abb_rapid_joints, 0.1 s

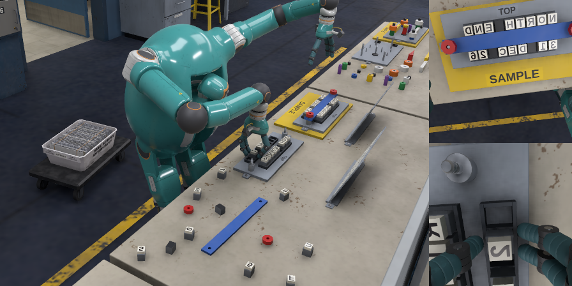R joints 89 33 -73 109 82 -89 -98, 368 5 38, 0 1 -100, -98 -20 0, 32, tips 0 -25 145, 12 24 147, -12 24 147. L joints -25 93 62 106 -76 114 -73, 276 517 248, 1 0 -100, 3 -100 0, 126, tips 0 75 145, 12 -74 147, -12 -74 147. Torso joints 470. Base. Camera 1284 -1199 954, -58 63 -51, 72 70 4
T_ROB_R: MoveAbsJ [88.8,33.3,-72.7,108.7,82.2,-89.4,-98.5], vmax, fine, tool0;
T_ROB_R: g_MoveTo 32.0;
T_ROB_R: Set_thumb [0.0,-25.0,145.4];
T_ROB_R: Set_index [11.5,24.0,146.7];
T_ROB_R: Set_middle [-11.5,24.2,146.9];
T_ROB_L: MoveAbsJ [-24.6,93.2,62.4,106.4,-76.1,113.9,-72.5], vmax, fine, tool0;
T_ROB_L: g_MoveTo 126.1;
T_ROB_L: Set_thumb [0.0,75.1,145.4];
T_ROB_L: Set_index [11.5,-74.1,146.5];
T_ROB_L: Set_middle [-11.5,-74.1,146.5];
Set_torso [469.9];
Set_base [0.0,0.0,0.0];

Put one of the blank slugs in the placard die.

T_ROB_R: MoveAbsJ [89.0,33.4,-72.5,108.8,82.5,-89.6,-98.4], vmax, fine, tool0;
T_ROB_R: g_MoveTo 32.3;
T_ROB_R: Set_thumb [0.0,-24.9,145.4];
T_ROB_R: Set_index [11.5,23.8,146.7];
T_ROB_R: Set_middle [-11.5,23.9,146.9];
Set_base [0.1,-0.1,0.0];
